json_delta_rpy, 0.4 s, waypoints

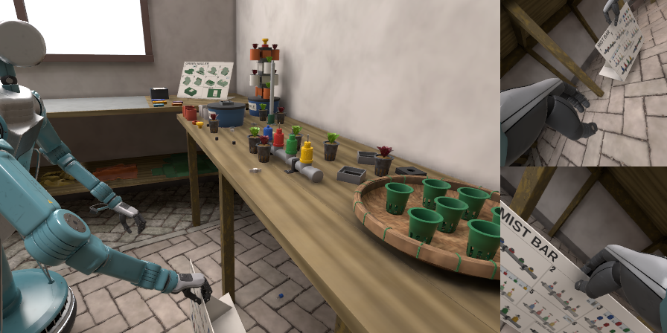R 657 -300 342, 27 0 -96, 96 -1 27, 0, tips 14 40 123, 22 52 125, 5 52 125. L 478 194 354, 14 -9 -99, -86 49 -17, 33, tips 15 -23 124, 24 -71 126, 6 -71 126. Base. Camera 507 -1055 1078, 36 87 -34, 92 -39 1

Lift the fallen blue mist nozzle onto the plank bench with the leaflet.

{"right": {"position": {"x": 9.1, "y": -6.0, "z": -5.7}, "rotation": {"roll": -0.4, "pitch": -0.8, "yaw": -15.4}, "thumb": {"thumb_x": 4.0, "thumb_y": 30.1, "thumb_z": -16.0}, "index": {"index_x": -3.5, "index_y": -18.7, "index_z": -9.0}, "middle": {"middle_x": -0.1, "middle_y": -15.7, "middle_z": -9.7}}, "left": {"position": {"x": -0.8, "y": -0.5, "z": -0.1}, "rotation": {"roll": 0.0, "pitch": 0.0, "yaw": 0.2}, "thumb": {"thumb_x": 0.1, "thumb_y": 0.2, "thumb_z": 0.0}}, "base": {"forward": 0.2, "left": 0.1, "turn_left": 0.0}}
